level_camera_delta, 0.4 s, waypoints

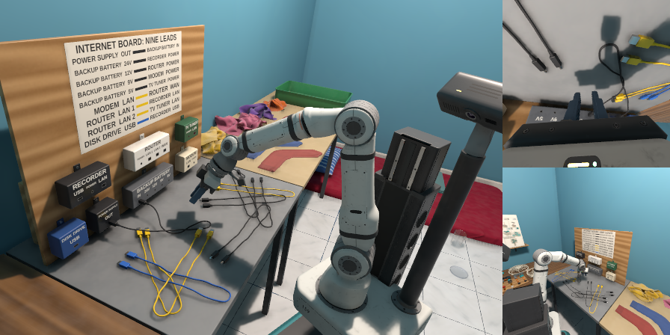R -128 623 931, -54 84 -4, 5 -1 -100, 21. Base. Camera 1457, 5 47 88, 100 -10 0

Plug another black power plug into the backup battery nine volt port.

R564510561500479500500 B500500500
